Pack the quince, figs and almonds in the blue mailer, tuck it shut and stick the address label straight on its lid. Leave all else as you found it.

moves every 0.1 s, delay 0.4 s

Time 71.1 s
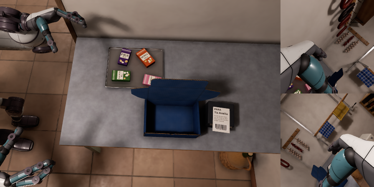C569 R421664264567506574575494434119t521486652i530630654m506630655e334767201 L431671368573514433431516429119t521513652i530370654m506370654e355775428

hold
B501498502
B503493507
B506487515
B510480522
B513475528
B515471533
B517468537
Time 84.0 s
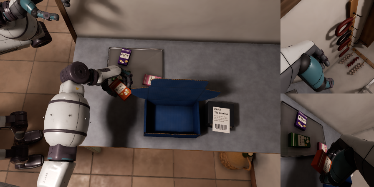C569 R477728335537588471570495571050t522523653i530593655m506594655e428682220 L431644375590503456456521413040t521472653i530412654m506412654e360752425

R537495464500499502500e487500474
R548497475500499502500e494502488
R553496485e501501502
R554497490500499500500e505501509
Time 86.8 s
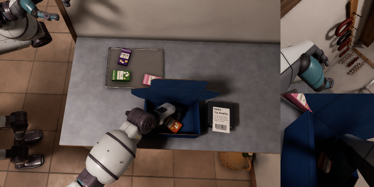C569 R537752305537589473565496576053t522521654i530594655m506595655e426697213 L431644375590503456456521413040t521472653i530412654m506412654e360752425

R491452499503501501500t500493500i500507500e497478492
R480459498505503502500t500495500
R465474497508506503500
R453488497511508504500
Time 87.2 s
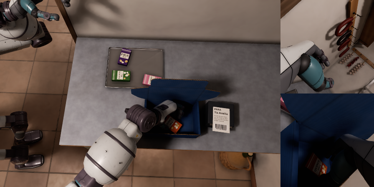C569 R537739305537589473565496576057t522519653i530596655m506597655e426693213 L431644375590503456456521413040t521472653i530412654m506412654e360752425

R448497498512509504500e484503463
R447501500512509505500e484503466
R447504503512509505500e486507472
R447509505512509505500e486511474
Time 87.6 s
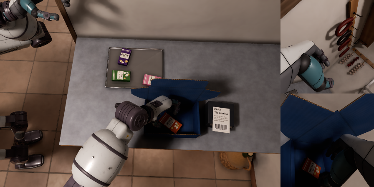C569 R525725304533592480569491571068t521514653i530602655m505602655e424686206 L431644375590503456456521413040t521472653i530412654m506412654e360752425

R448513507512509505500e487513477
R450516509512509505500e489515481
R453519515513509505500e493517489
R456521522513509505500e497519496
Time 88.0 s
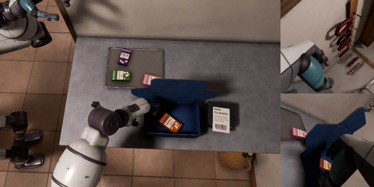C569 R502725305526596493579483559068t521513653i530602655m506602655e417688191 L431644375590503456456521413040t521472653i530412654m506412654e360752425

R463521530513509505500e503521507
R470519538514509505500e509521518
R480515545513509505500e514522527
R489510550512509505500e518521536
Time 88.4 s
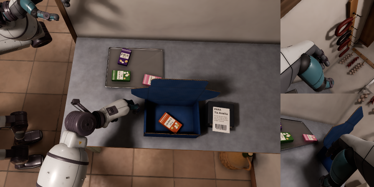C569 R481732311520598509587478544068t521513653i530602655m506602655e413694183 L431644375590503456456521413040t521472653i530412654m506412654e360752425

R497505552512508504500e518518541
R502503553511507503500e517516544
R506500552510507503500e516514546
R508500552510507503500e514515547
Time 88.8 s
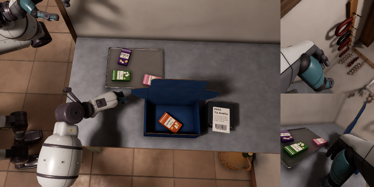C569 R469739328515595526594478527068t521513653i530602655m506602655e416704190 L431644375590503456457521413040t521472653i530412654m506412654e360752425

R511499552510507503500e512514548
R512500552510507503500e509514548
R511502551510507502500e506515548
R511504551510507502500e504516548
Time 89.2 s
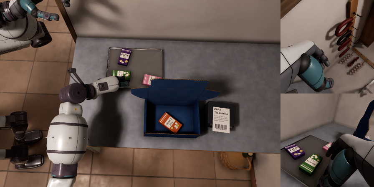C569 R470740352513591540597480513068t521513653i530602655m506602655e423711209 L431644375590503456457521413040t521472653i530412654m506412654e360752425

R512506549510508502500e501518547
R511509546510507502500e499517544
R509508537508505502500e498512535
R506506525505504501500
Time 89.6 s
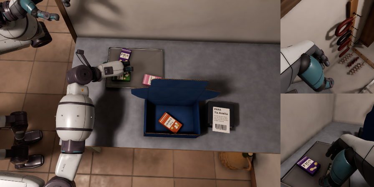C569 R474740375513585551599484501068t521513653i530602655m506602655e427716230 L431644375590503456457521412040t521472653i530412654m506412654e360752425

R504503512
R501502503501501499500
hold
hold
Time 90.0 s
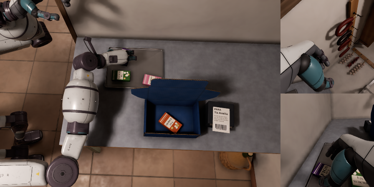C569 R478743394514579560599490490068t521513653i530602655m506602655e427723249 L431644375590503456457521412040t521472653i530412654m506412654e360752425

R501510500t500501500
R501519500
R500522500e497510498
R500518500e498507498
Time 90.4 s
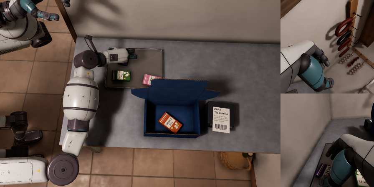C569 R479743395516578561599489489068t521513653i530602655m506602655e427724252 L431644375590503456456521413040t521472653i530412654m506412654e360752425

R500510499
hold
R500500500
hold
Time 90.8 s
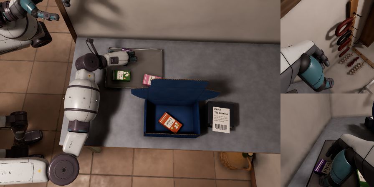C569 R479750396516578561599489489067t521514653i530602655m506602655e426727252 L431644375590503456456521413040t521472653i530412654m506412654e360752425

Rt500502500i500498500m500498500
Rt500505500i500495500m500494500
Rt500508500i500491500m500491500
Rt500510500i500490500m500489500
Rt500510500i500494500m500494500
Rt500503500i500495500m500494500
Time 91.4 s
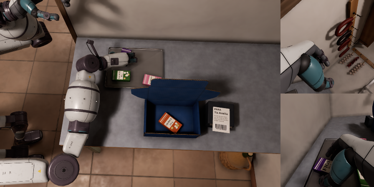C569 R479752395516578561599489489066t522515653i530601655m506601655e425729252 L431644375590503456456521413040t521472653i530412654m506412654e360752425

Rt500500499i500499499m500498499
Rt500504499i500496499m500496499
Rt500510498i500494499m500496498
Rt500512498i500494499m500496499
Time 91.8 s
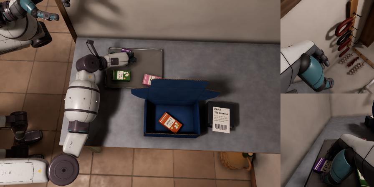C569 R479752395516578561599489489047t522524654i530591655m506592655e425729252 L431644375590503456456521413040t521472653i530412654m506412654e360752425

R500499500t500512498i500494499m500494499
R500492500i500494499m500493499
R501482500
R502470497t501511498i500494499m500492498e505483498
R504462494500499500500e506478495
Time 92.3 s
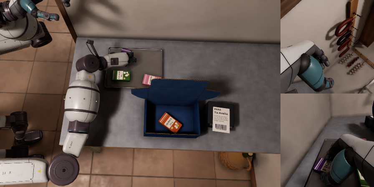C569 R479752395516578561599489489044t522525653i530587654m506592654e425729252 L431644375590503456456521413040t521472653i530412654m506412654e360752425

R507460490e506478491
R508464487500498500500e505480489
R508472488e503486489
R506480491e502489493
